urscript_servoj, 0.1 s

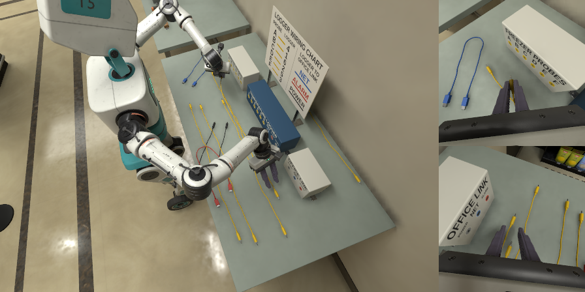R joints 105 61 -119 93 -112 83 112, 507 -502 58, 12 -48 -87, -97 -25 0, 33. L joints 110 17 -119 96 -96 86 134, 516 173 82, 26 43 -87, 85 -53 0, 11. Torso joints 357. Base. Camera 246 -732 973, 10 47 -88, 94 -33 -7
servoj([1.8284, 1.0574, -2.0803, 1.6254, -1.9633, 1.4507, 1.9461]) # right
rq_move(189) # right
servoj([1.9120, 0.3029, -2.0836, 1.6829, -1.6678, 1.5024, 2.3374]) # left
rq_move(233) # left
set_torso([0.357])
set_base([0.000, 0.000, 0.0000])

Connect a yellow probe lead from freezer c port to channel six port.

servoj([1.8283, 1.0585, -2.0802, 1.6233, -1.9653, 1.4477, 1.9408]) # right
rq_move(255) # left
